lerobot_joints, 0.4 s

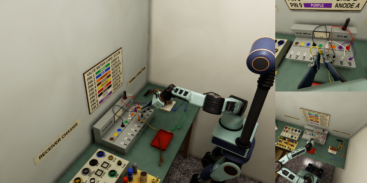R joints -84 60 -83 124 -65 -47 91, 576 207 212, 67 20 -72, 42 -89 15, 11. Torso joints 379. Base. Camera -104 1265 1226, 47 -68 -56, -83 -56 0
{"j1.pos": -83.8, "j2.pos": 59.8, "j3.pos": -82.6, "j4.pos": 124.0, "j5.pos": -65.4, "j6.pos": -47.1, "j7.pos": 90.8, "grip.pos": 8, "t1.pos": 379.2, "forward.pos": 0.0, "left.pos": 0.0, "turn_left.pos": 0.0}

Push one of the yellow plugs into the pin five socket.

{"j1.pos": -78.1, "j2.pos": 67.1, "j3.pos": -71.4, "j4.pos": 118.9, "j5.pos": -51.6, "j6.pos": -44.8, "j7.pos": 96.0, "grip.pos": 0, "t1.pos": 379.4, "forward.pos": 0.0, "left.pos": 0.0, "turn_left.pos": 0.0}
